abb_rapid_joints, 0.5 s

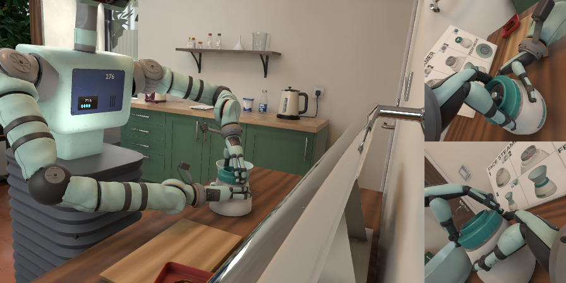R joints 48 16 -64 76 -110 -4 -118, 476 166 72, -16 98 -12, 99 16 -1, 81, tips 14 -13 102, 18 95 100, 4 100 98. L joints 53 66 -54 118 76 -65 46, 476 173 107, 0 1 -100, -80 60 1, 81, tips 11 12 103, 17 -90 104, 2 -87 105. Torso joints 250. Base. Camera 920 -657 417, -52 83 -22, 84 54 6
T_ROB_R: MoveAbsJ [47.6,16.3,-64.3,76.2,-110.1,-4.4,-117.7], vmax, fine, tool0;
T_ROB_R: g_MoveTo 80.6;
T_ROB_R: Set_thumb [13.6,-12.6,101.9];
T_ROB_R: Set_index [18.4,94.9,100.4];
T_ROB_R: Set_middle [4.0,100.0,97.9];
T_ROB_L: MoveAbsJ [53.4,65.8,-53.7,117.8,75.7,-65.0,46.2], vmax, fine, tool0;
T_ROB_L: g_MoveTo 80.6;
T_ROB_L: Set_thumb [10.9,11.6,102.6];
T_ROB_L: Set_index [17.1,-90.4,103.7];
T_ROB_L: Set_middle [2.3,-87.1,105.4];
Set_torso [249.7];
Set_base [0.0,0.0,0.0];

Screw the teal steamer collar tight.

T_ROB_R: MoveAbsJ [47.6,16.0,-64.4,75.9,-110.1,-4.5,-117.8], vmax, fine, tool0;
T_ROB_R: Set_thumb [10.6,21.4,104.9];
T_ROB_R: Set_index [17.0,69.9,105.6];
T_ROB_R: Set_middle [3.6,89.1,100.3];
T_ROB_L: MoveAbsJ [60.2,57.6,-53.8,91.2,132.8,-83.5,-40.1], vmax, fine, tool0;
T_ROB_L: g_MoveTo 72.0;
T_ROB_L: Set_thumb [12.2,-7.4,106.7];
T_ROB_L: Set_index [17.5,-78.5,107.0];
T_ROB_L: Set_middle [3.6,-80.7,105.6];
Set_base [-0.1,0.1,0.0];
